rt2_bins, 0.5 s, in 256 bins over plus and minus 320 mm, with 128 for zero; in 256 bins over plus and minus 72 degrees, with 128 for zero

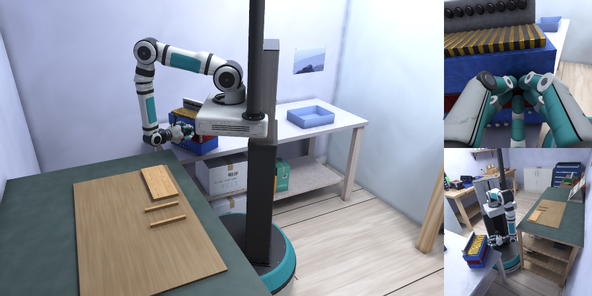R 297 -205 809, -52 -84 -17, -35 39 -85, 16, tips 0 -16 147, 15 -5 147, 9 13 147, -9 13 146, -15 -5 147. Base. Camera -118 1388 1510, 13 -89 -44, -99 -15 -1

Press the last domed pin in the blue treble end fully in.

0 126 126 128 128 128 128 228 128 128 128 128 128 128 128 128 128 128 128 128 128 128 128 128 128 128
